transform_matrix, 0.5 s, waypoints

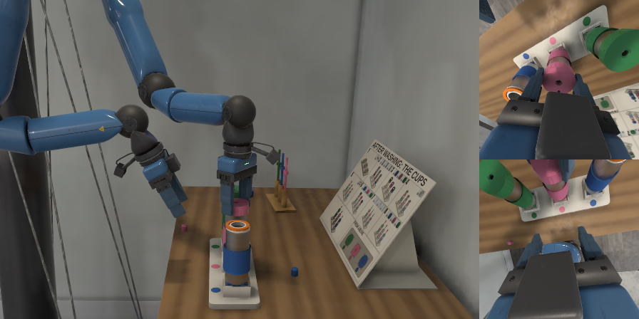R 376 -125 173, 45 14 -88, 22 -97 -4, 73. L 507 -101 174, 0 0 -100, 42 91 0, 59. Base. Camera 690 -1169 586, -16 95 -27, 98 17 3
right matrix: 0.865 0.218 0.452 0.376 0.173 -0.975 0.140 -0.125 0.471 -0.043 -0.881 0.173; gripper: 0.073
left matrix: -0.908 0.419 0.000 0.507 0.419 0.908 0.002 -0.101 0.001 0.002 -1.000 0.174; gripper: 0.059
base: 0.000 0.000 0.000

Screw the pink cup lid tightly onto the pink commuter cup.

left matrix: -0.912 0.411 0.000 0.508 0.411 0.912 0.002 -0.100 0.001 0.002 -1.000 0.172; gripper: 0.070
